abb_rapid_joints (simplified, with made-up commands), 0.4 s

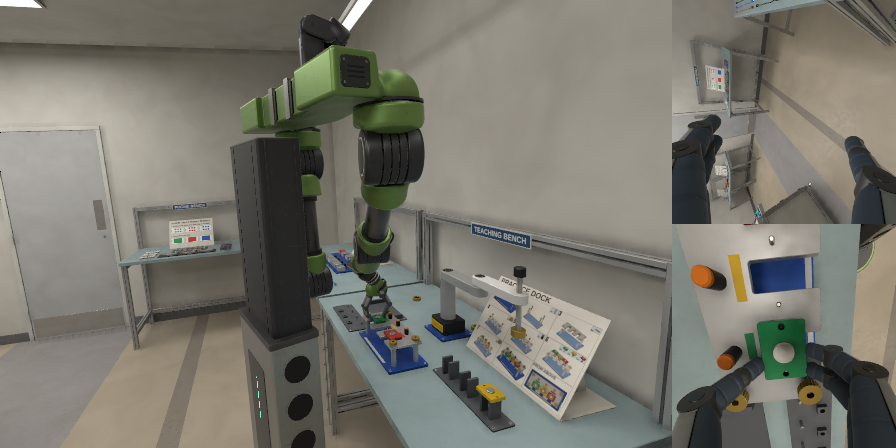R joints -64 42 31 -41 -71 -88, 405 291 924, -3 -1 -100, -96 27 2, 41, tips 0 -28 145, 12 30 147, -12 30 147. L joints 88 -12 135 0 -108 0, 93 632 1133, 3 81 -58, -2 -58 -82, 126, tips 0 75 145, 12 -74 147, -12 -74 147. Torso joints 801. Base. Camera -382 -790 1522, 49 86 -16, 86 -50 -6
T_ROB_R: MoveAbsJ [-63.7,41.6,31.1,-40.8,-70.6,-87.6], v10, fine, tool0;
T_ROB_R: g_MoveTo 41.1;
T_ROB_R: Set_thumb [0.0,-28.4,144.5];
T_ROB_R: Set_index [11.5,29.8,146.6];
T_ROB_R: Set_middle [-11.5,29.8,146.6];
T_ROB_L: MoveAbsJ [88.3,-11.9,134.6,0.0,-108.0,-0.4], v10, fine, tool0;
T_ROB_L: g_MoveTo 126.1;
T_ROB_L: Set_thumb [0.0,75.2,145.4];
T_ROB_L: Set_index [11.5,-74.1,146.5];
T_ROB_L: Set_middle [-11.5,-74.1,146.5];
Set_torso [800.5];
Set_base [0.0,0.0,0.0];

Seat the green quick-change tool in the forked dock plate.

T_ROB_R: MoveAbsJ [-63.4,35.8,48.0,-38.7,-79.1,-95.1], v200, fine, tool0;
T_ROB_R: g_MoveTo 51.6;
T_ROB_R: Set_thumb [0.0,-35.0,145.0];
T_ROB_R: Set_index [11.5,35.5,146.7];
T_ROB_R: Set_middle [-11.5,35.5,146.7];
T_ROB_L: MoveAbsJ [88.4,-12.0,134.8,0.0,-108.0,-0.5], v10, fine, tool0;
